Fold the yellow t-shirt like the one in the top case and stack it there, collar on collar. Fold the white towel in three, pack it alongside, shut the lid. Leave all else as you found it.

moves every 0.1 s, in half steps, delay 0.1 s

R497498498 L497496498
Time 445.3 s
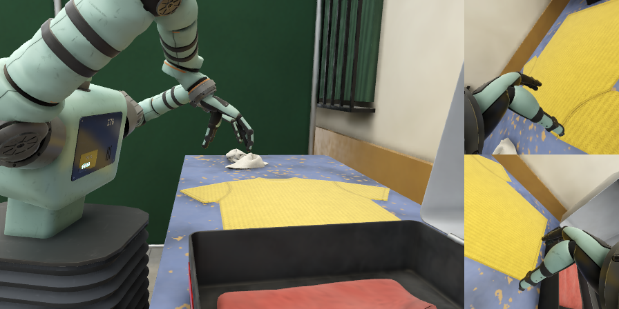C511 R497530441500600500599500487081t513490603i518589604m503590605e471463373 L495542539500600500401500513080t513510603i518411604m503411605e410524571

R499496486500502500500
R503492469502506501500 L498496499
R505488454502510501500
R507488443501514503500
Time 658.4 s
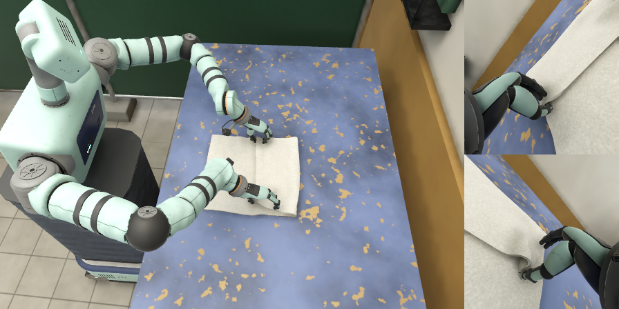C556 R517739366520598496596479479061t515503604i518576605m503577605e451666316 L516741429505600500400505508018t514474603i517443604m504442604e454692497

R497502486t495501500 Lt499503501i500500501
R497502486 Li500499501
R497502486t494500500
R498500489 Lm500501500
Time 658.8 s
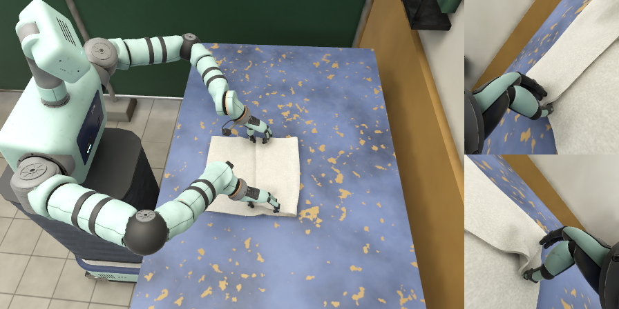C556 R516740364520598496596479479060t513504604i518576605m503577605e450666315 L516741429505600500400505508020t513476604i517443605m504442604e454692497

R498498489
R496498488t497499500 Lt500501500
R496500488
R496500488
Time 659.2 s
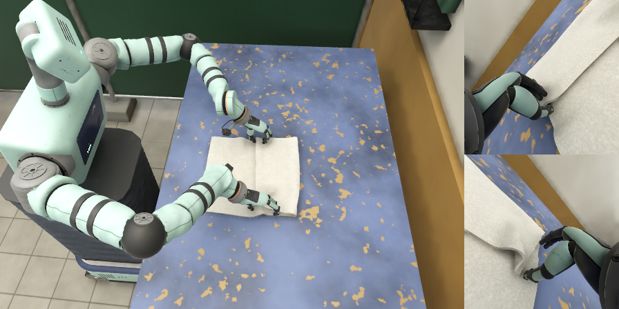C556 R516740362520598496596479479061t513503605i518576605m503577605e449666313 L516741429505600500400505508020t513476604i518443605m504443604e454692497

R497500486t496499500
R499500487
R499500487t495499500
R497500486t495499499 Lm499500501
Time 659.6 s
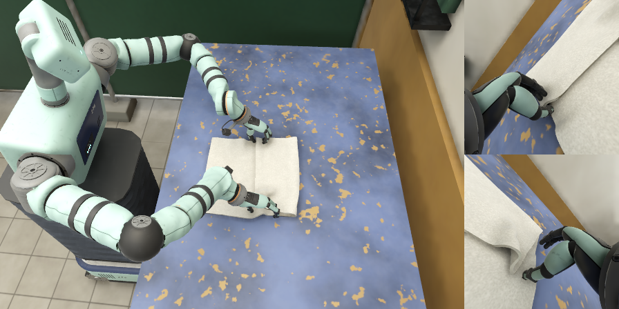C556 R516740359520598496596479479061t514503605i518576605m503577605e448666311 L516741429505600500400505508020t513477604i518443605m504443604e454692497

Rt495499499
hold
hold
R496496500t495498500
R490492503
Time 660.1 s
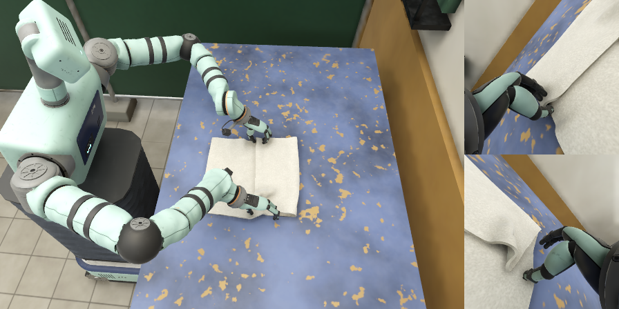C556 R516740359520598496596479479061t513503604i518576605m503577605e448665310 L516741429505600500400505508020t513477604i518443605m503444605e454692497

R487488506
R488486510
R487486517t502501500
R488486521t504501500
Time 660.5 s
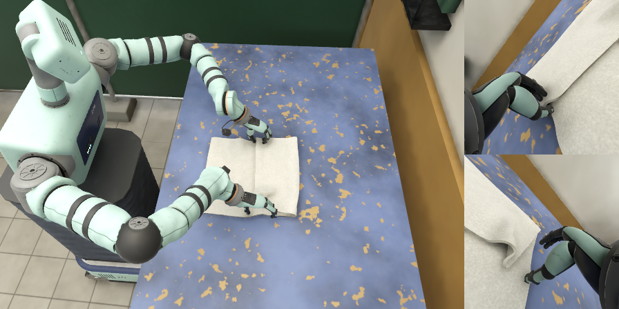C556 R513738360521598496596479479063t509501604i518576605m503577605e448663311 L516741429505600500400505508020t513477604i517443605m503444605e454692497

R489488524
R490490526
R492494527
R496496526
